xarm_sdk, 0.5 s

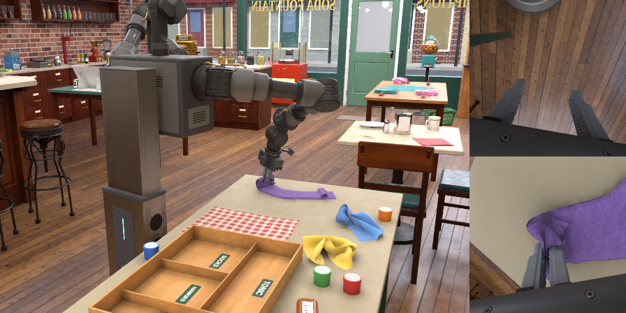R 407 -238 42, 9 28 -96, -33 -90 -29, 6. L 412 237 248, 0 0 -100, -7 100 0, 59. Base. Camera -1203 -1214 657, 79 56 -26, 58 -82 0
right.set_servo_cartesian([406.5, -238.4, 42.3, -162.9, 0.6, -19.8])
right.set_gripper_position(49)
left.set_servo_cartesian([411.8, 237.3, 248.0, 179.8, -0.2, -176.0])
left.set_gripper_position(455)
base.move(0.0, 0.0, 0.0)

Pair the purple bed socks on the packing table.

right.set_servo_cartesian([403.1, -251.2, 47.9, -143.2, 0.7, -19.6])
right.set_gripper_position(46)
left.set_servo_cartesian([411.8, 237.8, 247.8, 179.8, -0.2, -176.0])
